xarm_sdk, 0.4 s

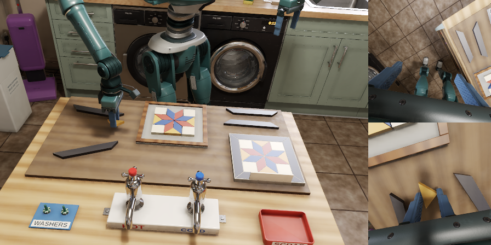R 205 -526 861, 0 0 -100, 67 -74 0, 30. L 416 148 1110, 0 0 -100, 0 -100 0, 110. Base. Camera 981 -984 1546, -54 57 -61, 69 72 5
right.set_servo_cartesian([205.1, -526.1, 861.0, 179.9, 0.2, 41.8])
right.set_gripper_position(230)
left.set_servo_cartesian([416.1, 148.3, 1110.1, -180.0, 0.0, 0.0])
left.set_gripper_position(850)
base.move(0.0, 0.0, 0.0)

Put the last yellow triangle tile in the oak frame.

right.set_servo_cartesian([230.4, -433.6, 864.7, 180.2, 0.0, 42.8])
right.set_gripper_position(200)
left.set_servo_cartesian([416.3, 148.3, 1110.4, -180.0, 0.0, 0.0])
base.move(-0.2, 0.1, 0.0)
